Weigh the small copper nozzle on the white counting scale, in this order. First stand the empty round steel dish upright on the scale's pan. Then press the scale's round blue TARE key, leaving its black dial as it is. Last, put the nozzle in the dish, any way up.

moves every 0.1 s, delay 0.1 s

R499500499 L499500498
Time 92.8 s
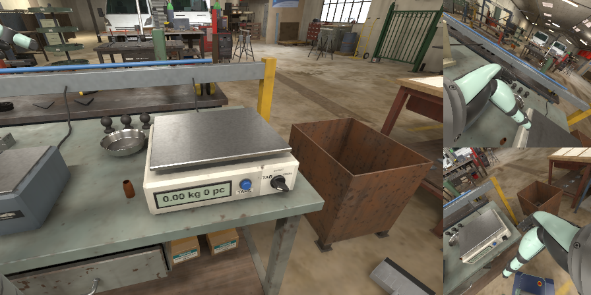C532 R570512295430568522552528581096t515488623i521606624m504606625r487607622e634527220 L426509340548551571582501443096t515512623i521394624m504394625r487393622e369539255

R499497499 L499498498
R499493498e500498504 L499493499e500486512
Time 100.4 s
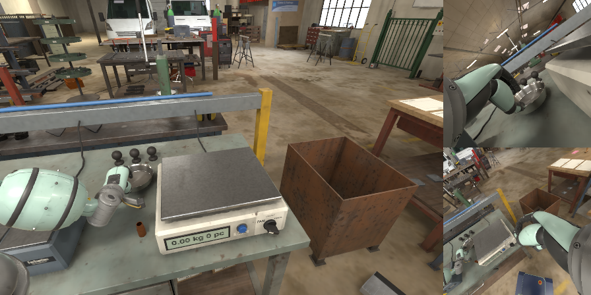C532 R570512295429568521552528581000t533578595i529610621m506540564r490538559e634528220 L423624391485579560519562424028t515475624i521432625m504432626r488432622e382548304

hold
hold
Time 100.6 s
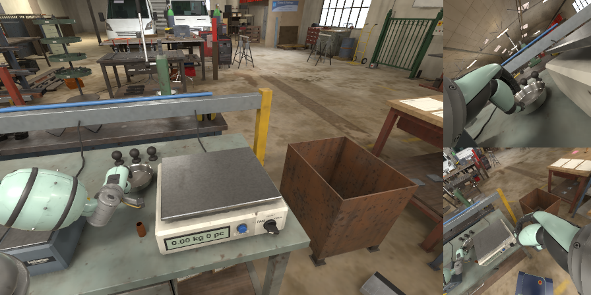C532 R570512295429568521552528581000t533578595i529610621m506540564r490538559e634528220 L422624391485579560519562424028t515475624i521432625m504432626r488432622e382548304

hold
L499506501t500499500m500501499
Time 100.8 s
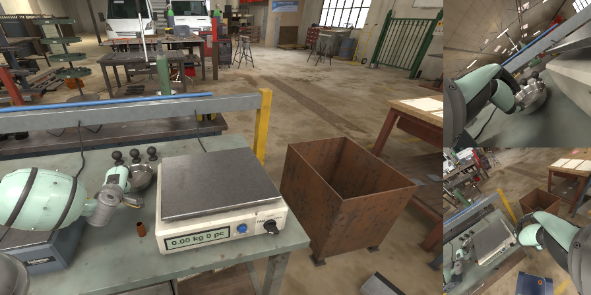C532 R570512295429568521552528581000t533578595i529610621m506540564r490538559e634528220 L422624391485579560519562424028t515475624i521432625m504432626r488432622e382548303

L500512503i500501500
L500518505500499500500
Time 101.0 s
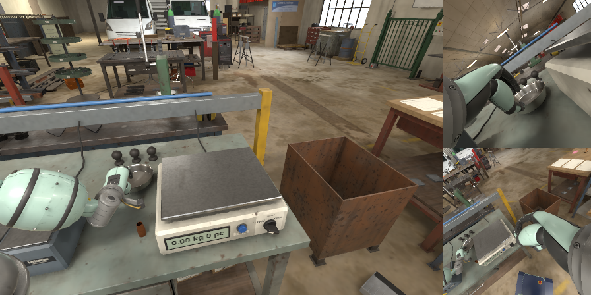C532 R570512295429568521552528581000t533578595i529610621m506540564r490538559e634528220 L422626392485579560519562424027t515474624i521432625m504432625r488432622e382548304

L498521506
L498520507
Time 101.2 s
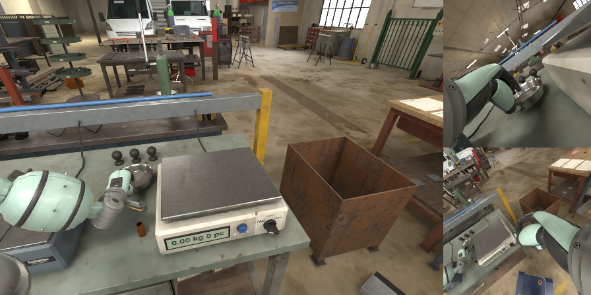C532 R570512295429568521552528581000t533578595i529610621m506540564r490538559e634528220 L423630393485579560520562424026t515474624i521432625m504433625r488432622e384550307

L498517506
L498512503
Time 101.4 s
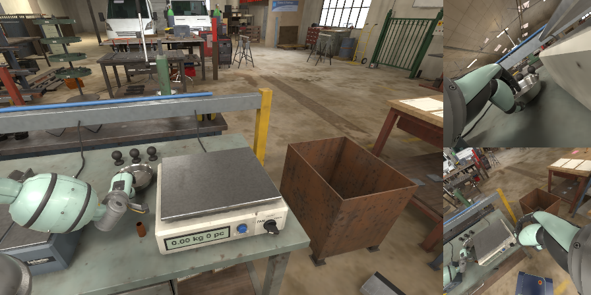C532 R570512295429568521552528581000t533578595i529610621m506540564r490538559e634528220 L422635395485579560520562424026t515474624i521433625m504433625r488432622e386552309

L498507502
hold
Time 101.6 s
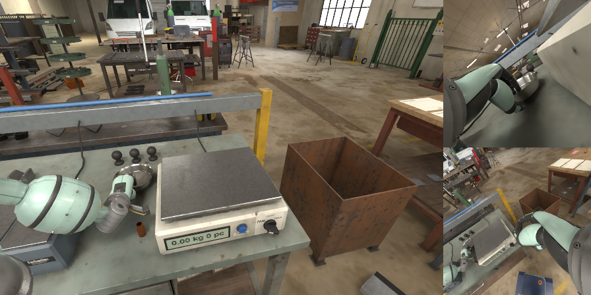C532 R570512295429568521552528581000t533578595i529610621m506540564r490538559e634528220 L422637396485579560519562424026t515474624i521433625m504433625r488432622e387554311

hold
Lt500498500i500502500m500501500r500502500
